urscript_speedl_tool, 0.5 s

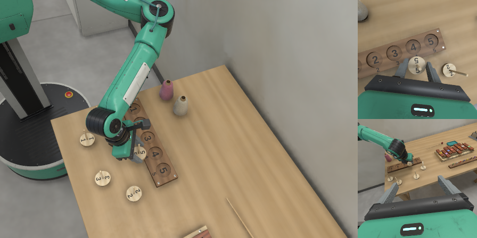R -338 606 182, 84 51 21, 26 -3 -96, 110. L -16 825 341, 45 89 -1, -2 1 -100, 49. Camera 892, 12 86 50, 99 -14 0

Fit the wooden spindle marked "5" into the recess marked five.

speedl(in_tool([0.001, 0.000, 0.001, 0.00, 0.00, 0.00]), a=5) # right
rq_move(0) # right
speedl(in_tool([0.058, 0.024, 0.031, -0.32, 0.01, 0.60]), a=5) # left
rq_move(172) # left
